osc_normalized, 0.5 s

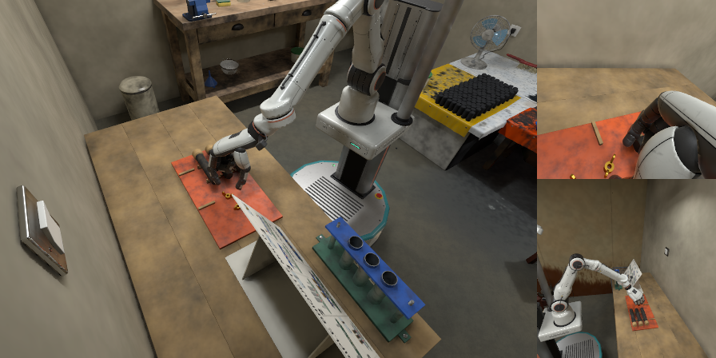R 721 -28 71, 21 14 -97, 55 -84 0, 30, tips 21 31 176, 22 103 178, 9 62 105, -14 57 94, -30 56 85. Base. Camera 1067 513 782, -47 -48 -74, -74 68 3

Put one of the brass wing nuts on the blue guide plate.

[0.052, 0.023, -0.195, -0.002, 0.001, -0.042, 0.56, 0.000, 0.000, 0.000, 0.000, 0.000, 0.000, 0.000, 0.000, 0.000, 0.000, 0.000, 0.000, 0.000, 0.000, 0.000, 0.000, 0.000, 0.000]
